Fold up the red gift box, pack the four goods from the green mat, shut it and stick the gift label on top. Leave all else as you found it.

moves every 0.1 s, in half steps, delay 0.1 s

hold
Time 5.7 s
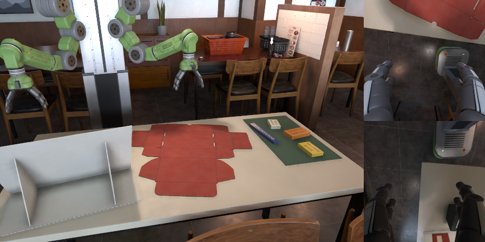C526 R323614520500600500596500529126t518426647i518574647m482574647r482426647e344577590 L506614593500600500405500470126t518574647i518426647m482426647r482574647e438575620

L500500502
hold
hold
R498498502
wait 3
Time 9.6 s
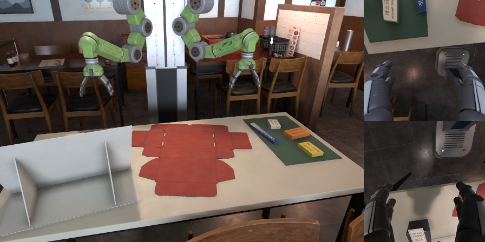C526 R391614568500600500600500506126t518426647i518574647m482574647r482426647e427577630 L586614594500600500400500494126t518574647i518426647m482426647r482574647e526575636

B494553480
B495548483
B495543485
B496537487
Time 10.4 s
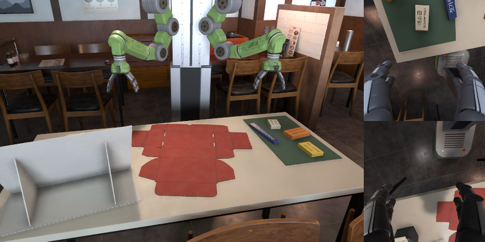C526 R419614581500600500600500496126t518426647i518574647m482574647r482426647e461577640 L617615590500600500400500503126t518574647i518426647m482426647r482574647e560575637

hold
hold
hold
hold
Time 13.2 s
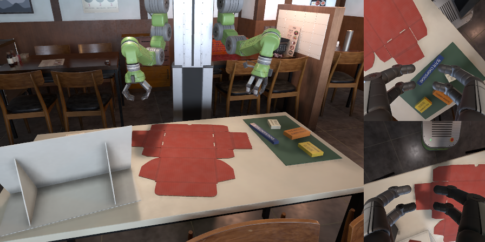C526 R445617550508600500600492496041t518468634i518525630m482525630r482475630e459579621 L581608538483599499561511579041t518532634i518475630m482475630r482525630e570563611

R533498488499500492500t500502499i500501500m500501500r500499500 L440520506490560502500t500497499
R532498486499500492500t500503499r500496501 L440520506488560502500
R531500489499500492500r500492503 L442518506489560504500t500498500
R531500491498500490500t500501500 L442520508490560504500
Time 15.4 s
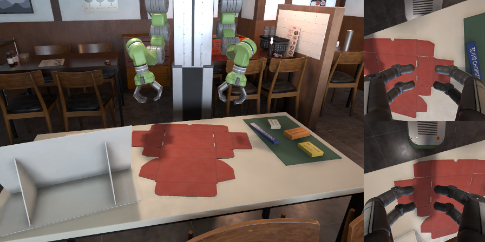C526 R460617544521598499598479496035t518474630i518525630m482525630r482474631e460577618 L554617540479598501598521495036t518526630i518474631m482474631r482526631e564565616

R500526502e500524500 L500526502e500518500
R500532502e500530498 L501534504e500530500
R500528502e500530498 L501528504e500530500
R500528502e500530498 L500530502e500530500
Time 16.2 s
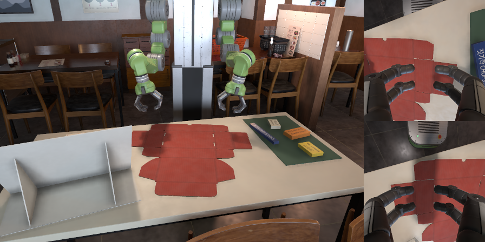C526 R460629544521598499598479496035t518474630i518525630m482525630r482474631e460587618 L554629540479598501598521495036t518526630i518474631m482474631r482526631e564574616

R500528502e500530498 L500528502e500528498
R500528502e500530498 L498528502e500530498
R500530502e500530498 L498530502e500530498
R500528502e500528498 L500526502e500528498
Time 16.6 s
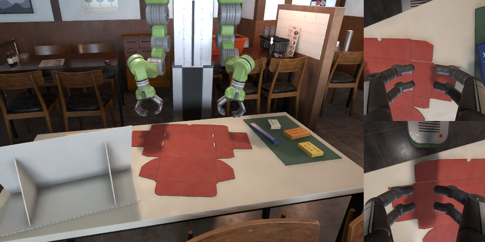C526 R460635544521598499598479496035t518474630i518525630m482525630r482474631e460593618 L554635540479598501598521496036t518526630i518474631m482474631r482526631e564580616

R500526502e500528498 L500528502e502528498
R500526502e502528498 L500526502e502528498
R500526502e498528498 L500526502e500528498
R500524502e498526498 L500524502e500528498
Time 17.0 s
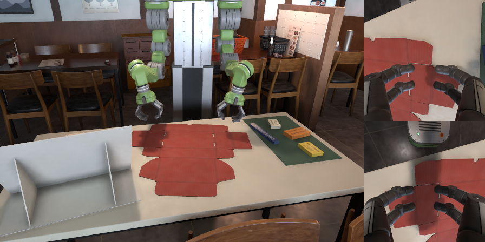C526 R460641544521598499598479496035t518474630i518525630m482525630r482474631e460599618 L554641540479598501598521495036t518526630i518474631m482474631r482526631e564587616

R500526502e500526498 L500526502e500528498
R500524502e498526498 L500524502e500526498
R500514502e498522498 L500514502e502522498
L500504502e500510500
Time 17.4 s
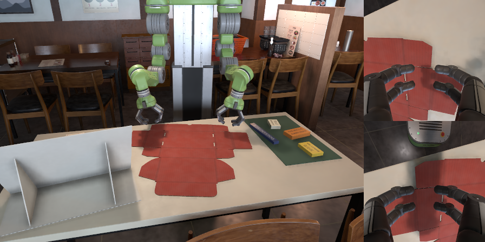C526 R460647544521598499598479496035t518474630i518525630m482525630r482474631e460605618 L554647540479598501598521496036t518526630i518474631m482474631r482526631e564592616

Re498502498 Le500502498
hold
hold
R502530526 L494530525
R506558546500502500500 L489556544
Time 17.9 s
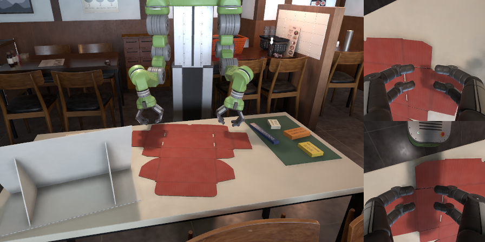C526 R460647544521598499598479496035t518474630i518525630m482525630r482474631e460606618 L554647540479598501598521495036t518526630i518474631m482474631r482526631e564594616

R505552540 L492550538
R503526516 L496526515
R502514502 L496516503
R502514500 L498514498
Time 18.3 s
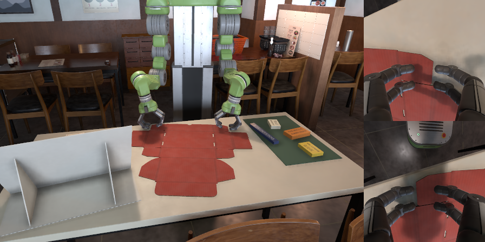C526 R461656551521598499598479495035t518474630i518525630m482525630r482474631e461611626 L553656546479598501598521496036t518526630i518474631m482474631r482526631e563598622

R502508500
Rt500499501
Lt500501501
L498506502500500500500
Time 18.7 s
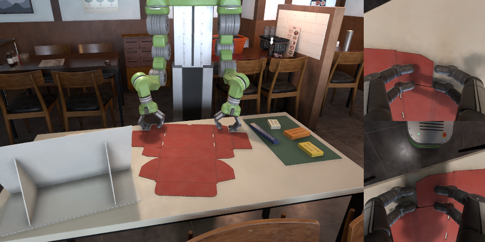C526 R461657550520598499598480495034t518475630i518525630m482525630r482475630e461612625 L552657546479598501598521495035t518525630i518474631m482474631r482525630e563598622

hold
Rt500498502r500499502
hold
R507504503r500498502 L494502503t500501502r500502502
R511504504 L490502504
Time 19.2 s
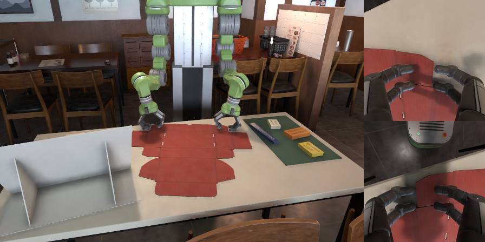C526 R461657550520598499598480495035t518475630i518525630m482525630r482475630e461612625 L552657546480598501598520495035t518525630i518474631m482474631r482525630e563598622

R513504504 L489502504t500501502
R513502504 L490502504
R509498503 L492496503
R507490503t500501501 L494490503
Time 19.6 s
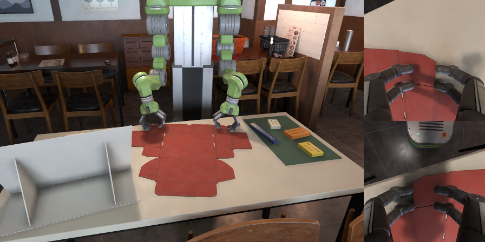C526 R462656550520598498598480495037t518472631i518525630m482525630r482472631e462612626 L551657546480598501598520495037t518527631i518474631m482474631r482527631e563598623

R507482503t500502500r500502499 L494480503t500498500r500499500
R507474503t500499500i500498499m500498499r500505498 L494472503t500497499r500498499
R511470502t500501498i500495498m500495498r500508496 L490470504t500498498i500508497m500508497r500490495
R514466502i500494498m500494498r500509496 L487468504t500491495i500517492m500517492r500481490
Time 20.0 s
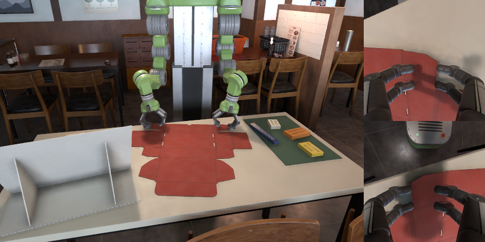C526 R463654550520598499598480495039t518470633i518525630m482525630r482471632e462611625 L550654546480598501598520495039t518529633i518474631m482474631r482529632e563597623

R520466501t500503499 L480466503t500485493i500523487m500523487r500473485
R527466502t500502500i500498500m500498500r500508498 L472466505t500491497i500512495m500512495r500480492
R533470503 L464470504t500497500i500502502m500502502r500487498
R536474500e506480497 L462478504t500507505i500482510m500482510r500511508e497500496
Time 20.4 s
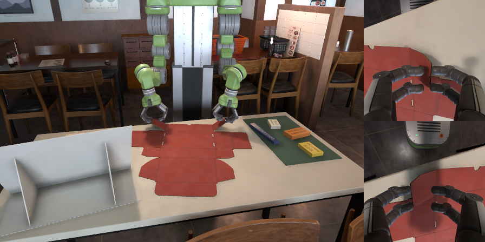C526 R466646550519598498598480495034t518470631i518520628m482520628r482471631e462608624 L548645546480598500598520496008t518518626i518494621m482494621r482513622e562595622

R543480501 L462480504t500508503i500479509m500479509r500519510e493504497
R545486501 L462486504t500506502i500484505m500484505r500524511
R549494500t500504499r500508498 L462494504t500503501r500520509
R551500500r500507499 L458498505t500501501i500498500r500515508
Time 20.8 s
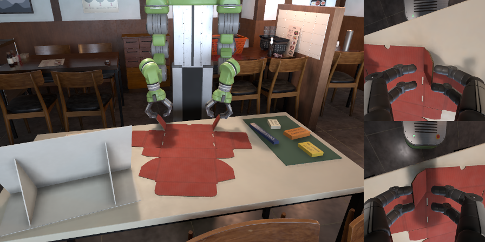C526 R472640550519598498598481495032t518472629i518520629m482520629r482473629e463604623 L540640547480598500598520495034t518526630i518476631m482476631r482524627e561594621

R551508500t500500501i500501500m500501500r500503501 L454506504
R547512500t500497503i500503501m500503501r500499503 L452512504503500504500t500496500r500511507
R544514499501500496500r500496504 L452520504t500496499r500511508
R540516499501500496500t500499502i500505502m500505502r500490506 L454528506t500496499
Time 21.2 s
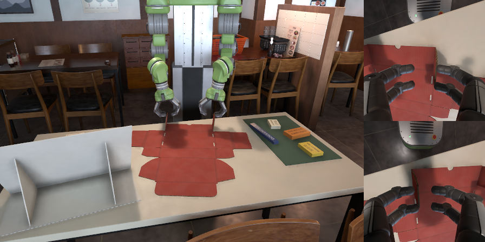C526 R483639550520598498598480495029t518475629i518521629m482521629r482482625e465605622 L531638547480598499598520495039t518529632i518474631m482474631r482526628e559595620

R536522498r500492503 L464538504503500504500t500497499r500514509
R528532497499500496500i500503501m500503501r500494503 L476546504503500506500r500513507
R518538501r500498501 L486540500r500495497
R511540502r500501499 L492540503r500490495
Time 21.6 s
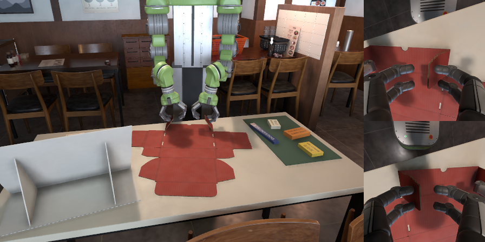C526 R490645549522598499597478495035t518474631i518525631m482525631r482472631e467609622 L523645547479598501598521495035t518525630i518474631m482474631r482537636e558598620

R499540504500500498500r500503499 L501540504r500490495
R490538504r500502499 L507536503498500502500t500501500r500494497
R492530503r500502500 L506530501r500497498
R494516501 L508516501t500501500
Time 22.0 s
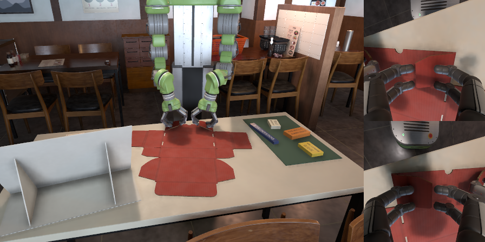C526 R490653549523597499597477495035t518474631i518526631m482526631r482474630e466612624 L523653548477597501597523495035t518524630i518474631m482474631r482526630e558602621

R477474496 L523472494t500501501
R456432491498500502500r500499501 L543430489500500498500t500502501r500501501
R447410487 L550410481499500496500
R448416480501500504500r500499500 L551416477501500496500
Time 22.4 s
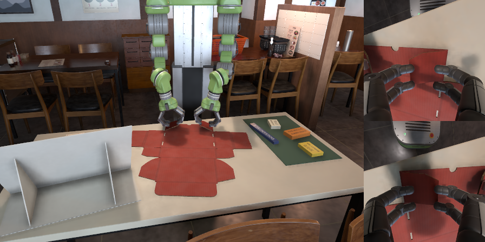C526 R485648548523597499597477495035t518474631i518526631m482526631r482475631e465610623 L528648546477597500597523495036t518526631i518474631m482474631r482525630e559600620

R450446458 L545446454
R454480431 L538482427e500470431
R459508412 L533508407
R459520401 L532518399
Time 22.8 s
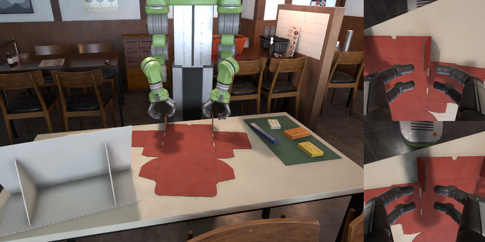C526 R475637540521598499598479495035t518474631i518526631m482526631r482474631e463602612 L537637537479598501598521495037t518526631i518474631m482474631r482526631e560593610

R459524400 L531522397
R459522403 L532522399
R462520405 L532522399
R462520405 L532522401
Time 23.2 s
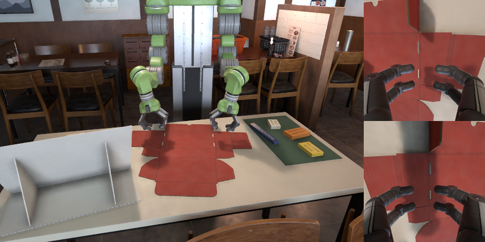C526 R466642519521598500598479495035t518474631i518526631m482526631r482474631e460599594 L544642515479598502598521495037t518526631i518474631m482474631r482526631e561589591

R464520409e480432418 L529520406e505484446
R468518420 L524518417e510454417
R479512447 L517512442
R487504472 L509502470
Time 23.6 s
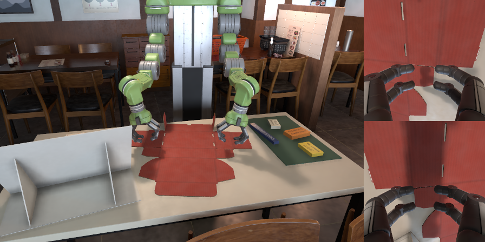C526 R458647499521598500598479495035t518474631i518526631m482526631r482474631e455586576 L550647495479598502598521495037t518526631i518474631m482474631r482526631e563581572

R494500491 L505500491
hold
hold
hold
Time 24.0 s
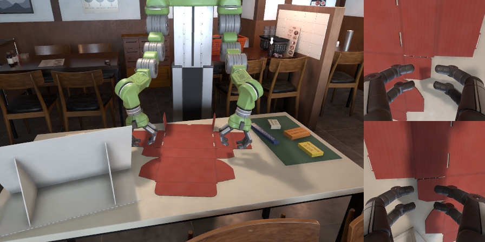C526 R456648495521598499598479495035t518474631i518526631m482526631r482474631e454584573 L551647490479598501598521495037t518526631i518474631m482474631r482526631e563577567

R504528499 L496528501
R506552497 L492554499
R508548501 L490550502
R508524501 L492526501
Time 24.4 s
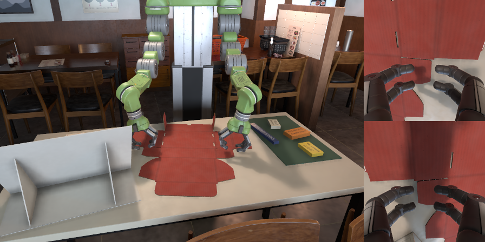C526 R457653495521598499598479495035t518474631i518526631m482526631r482474631e455584572 L550653490479598501598521495037t518526631i518474631m482474631r482526631e563578566

R511510504 L489508504
R513500504 L487500506
R513500504 L489500506
R511500502 L490498504t500499500
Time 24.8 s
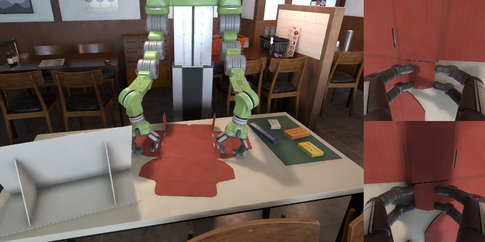C526 R459657494521598499598479495035t518474631i518526631m482526631r482474630e456584572 L548657490479598501598521495037t518527631i518474631m482474631r482526631e562579566

R509494503 L492494503
R507488505 L492486503
R507478505t500504499 L493478505t500496499r500497499
R509472503r500503499 L491472506t500495499r500496499
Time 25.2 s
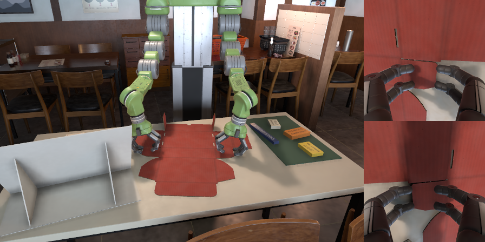C526 R460656494520598499598480494039t518471632i518526631m482526631r482471631e456585572 L547656490479598501598521495039t518529632i518474631m482474631r482529631e561579566

R513468504t500506498r500504499 L489468506t500494498
R517466503r500505499 L485466507r500495498
R523466502t500507498 L479466506t500493498
R529466503r500505498 L472466505r500495498
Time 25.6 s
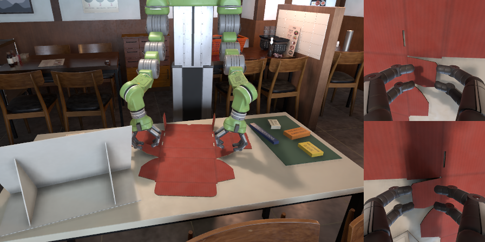C526 R461650494520598499598480495039t518471631i518526631m482526631r482472631e457584572 L546649490480598500598520495039t518529631i518474631m482474631r482528631e561578567

R535468502t500508497r500505498 L466468506t500493498r500495499
R539474502r500505499 L463474506r500495499
R543482501t500506499 L461482507
R543488503 L458488505t500497501r500498501
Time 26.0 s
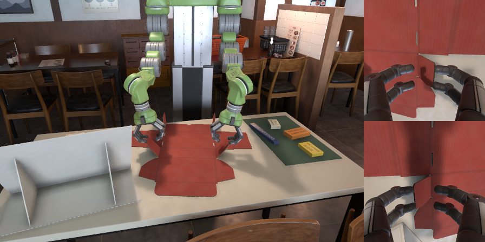C526 R466642494520598498598480495034t518475629i518526631m482526631r482476628e459582572 L541642490480598500598520495034t518524629i518474631m482474631r482524629e558576567

R545494503t500502502r500499503 L456494505t500499502r500500502
R547500502t500500502r500497503 L456498505t500501502r500502503
R547506502t500498503r500495504 L454504506t500503503r500504504
R545510501t500497503r500494504 L454510506t500504503r500505504
